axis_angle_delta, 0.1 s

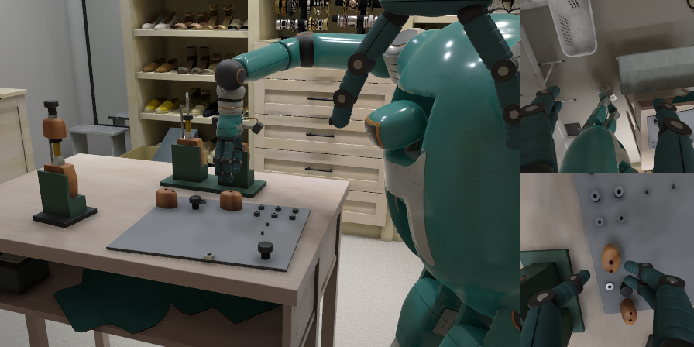R 436 -306 102, 0 -1 -100, 44 90 0, 48, tips 0 -33 146, 12 32 147, -12 32 146. L 301 437 381, -1 0 -100, 82 -58 -1, 126, tips 0 75 145, 12 -74 147, -12 -74 147. Base. Camera 485 837 466, -10 -95 -31, -99 10 0

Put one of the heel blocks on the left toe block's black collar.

right position: 0.2 0.6 -1.3; rotation: 0.45 -0.22 -0.87 1.1; gripper: 4.8; thumb: 0.0 0.0 0.0; index: 0.0 0.1 0.0; middle: 0.0 0.0 0.0
left position: 0.0 0.0 0.0
base: 0.0 0.0 0.0
